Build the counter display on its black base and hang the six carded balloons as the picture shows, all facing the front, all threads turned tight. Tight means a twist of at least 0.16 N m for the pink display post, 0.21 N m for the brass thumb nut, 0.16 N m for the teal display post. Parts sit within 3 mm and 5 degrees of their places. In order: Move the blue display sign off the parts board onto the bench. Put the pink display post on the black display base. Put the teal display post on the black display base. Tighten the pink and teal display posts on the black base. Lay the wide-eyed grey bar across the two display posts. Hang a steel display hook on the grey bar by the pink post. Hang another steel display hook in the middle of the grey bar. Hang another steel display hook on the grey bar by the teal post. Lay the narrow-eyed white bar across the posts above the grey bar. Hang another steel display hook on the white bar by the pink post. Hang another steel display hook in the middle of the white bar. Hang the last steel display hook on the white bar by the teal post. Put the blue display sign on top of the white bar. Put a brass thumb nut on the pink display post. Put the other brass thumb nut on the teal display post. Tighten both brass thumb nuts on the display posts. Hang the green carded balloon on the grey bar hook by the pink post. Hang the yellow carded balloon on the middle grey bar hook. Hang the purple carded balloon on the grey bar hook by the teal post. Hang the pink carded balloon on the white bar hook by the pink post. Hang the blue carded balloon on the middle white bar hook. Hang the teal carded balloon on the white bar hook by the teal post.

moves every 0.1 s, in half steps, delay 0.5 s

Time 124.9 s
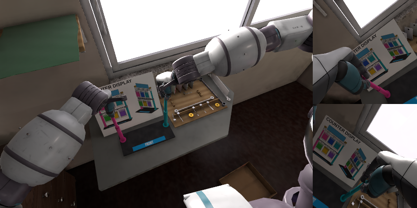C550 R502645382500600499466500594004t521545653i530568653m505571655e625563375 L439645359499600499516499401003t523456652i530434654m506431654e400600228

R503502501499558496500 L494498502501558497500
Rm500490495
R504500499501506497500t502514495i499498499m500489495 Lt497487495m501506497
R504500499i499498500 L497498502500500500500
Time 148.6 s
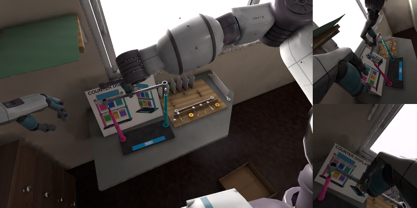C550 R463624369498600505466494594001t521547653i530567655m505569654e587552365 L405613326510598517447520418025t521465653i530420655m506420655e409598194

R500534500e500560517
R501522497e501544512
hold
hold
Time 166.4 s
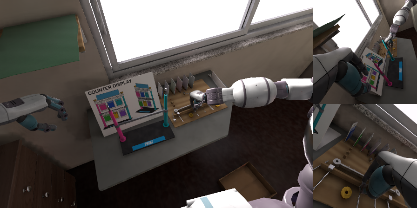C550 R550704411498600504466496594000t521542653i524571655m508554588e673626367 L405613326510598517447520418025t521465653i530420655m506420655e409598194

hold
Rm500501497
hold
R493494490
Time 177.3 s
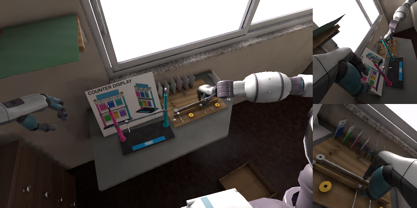C550 R563700417499600504466496594012t521535653i523581655m509554593e684621362 L405613326510598517447520418025t521465653i530420655m506420655e409598194

Rt500502500i500496500
Rt500505500i500493500
Ri501493500
Rt500505500i501493500
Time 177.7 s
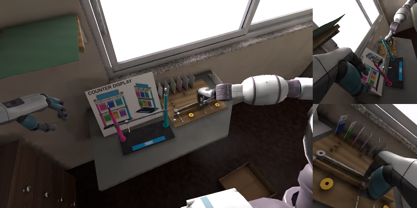C550 R563704417498600504466496594012t521535653i523581655m509554593e683623362 L405613326510598517447520418025t521465653i530420655m506420655e409597194

Rt500504500i501493500
Rt500504500i501493500
Rt500505500i500498499
Rt500503499i501494498m500500499
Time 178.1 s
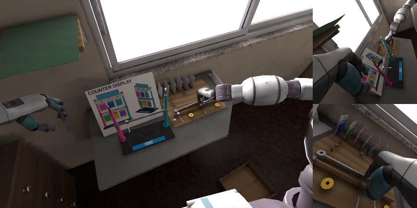C550 R563704417498600504466496594006t521539653i524575656m509554593e683623362 L405613326510598517447520418025t521465653i530420655m506420655e409597194

Rt500506498i501491497m500500496
hold
Rm500500496
R502494499m500500496e499490503
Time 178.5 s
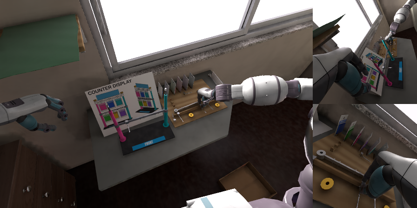C550 R563704417498600504466496594001t521542654i524571656m509554593e683623362 L405613326510598517447520418025t521465653i530420655m506420655e409598194

R502482499m500500496
R500472500
R500470500t501506498m500500496
R500480500
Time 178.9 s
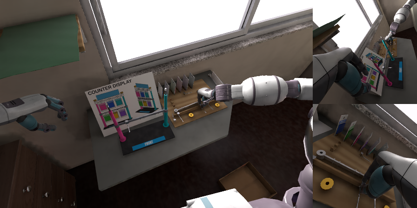C550 R563704417498600504466496594000t521542653i524570656m509554589e683624362 L405613326510598517447520418025t521465653i530420655m506420655e409598194

R500492500m500500496
hold
Rm500501498
R498498497
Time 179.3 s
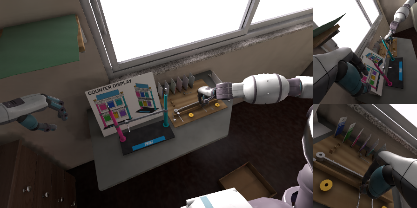C550 R563700417498600504466495594000t521542653i524570656m509554585e684621362 L405613326510598517447520418025t521465653i530420655m506420655e409598194

R487492485
R472482469
R453472448e469492518
R441464431499502498500e456490525
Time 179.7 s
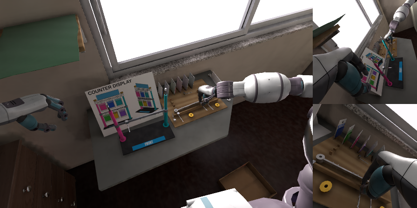C550 R563699417498600504466496594000t521541653i524570656m509555581e684620362 L405613326510598517447520418025t521465653i530420655m506420655e409598194

R437458422e452492525
R438458419e447496526
R439458420497500499500e446492527
R439458420e437492528
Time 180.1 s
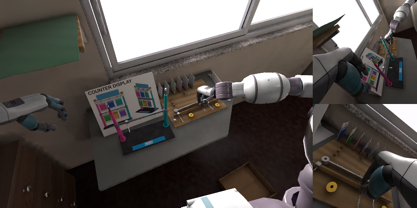C550 R558696411498600504466495594001t521541653i524570656m509555580e681620364 L405613326510598517447520418025t521465653i530420655m506420655e409598194

R437456424499502498500e431490530
R436458423e421492529
R432458425e415492528
R427458428496502498500e405490528
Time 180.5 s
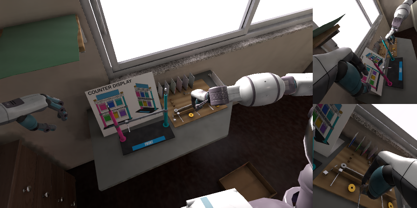C550 R545687394499600504467496594001t521541653i524570656m509555580e671619369 L405613326510598517447520418025t521465653i530420655m506420655e409598194

R422458434e397488526
R418460439e391488521
R414462447e387490516
R408464456e383490509
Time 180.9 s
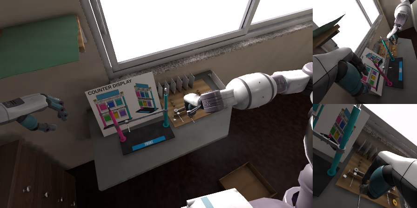C550 R532679379499600503468496595001t521541653i524570656m509555580e656617375 L405613326510598517447520418025t521465653i530420655m506420655e409597194

R401472471499502498500e385490505
R395474484e389488500
R393482499e398488496
R396490514498500501500e407494491
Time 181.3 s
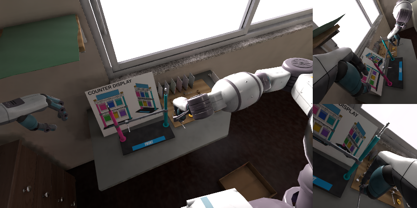C550 R516670366500600502469498595001t521541653i524570656m509555580e634615379 L405613326510598517447520418025t521465653i530420655m506420655e409597194

R398496528e415496488
R404500536e422498485
R421502537501500502500e441498487
R444502531
